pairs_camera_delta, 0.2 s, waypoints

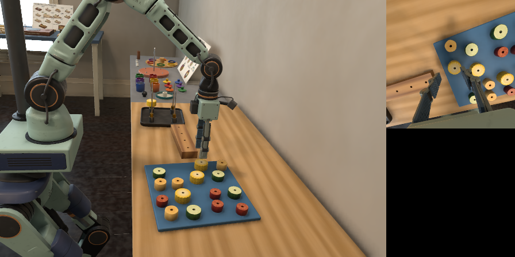R 28 65 1045, -10 90 42, 17 43 -89, 60. Base. Camera 578, 9 -90 -42

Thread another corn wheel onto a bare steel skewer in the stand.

position x=+4 y=+23 z=-3 rotation rx=-0.2 ry=+0.1 rz=-0.3 | base forward=+0 left=+1 turn_left=+0.0
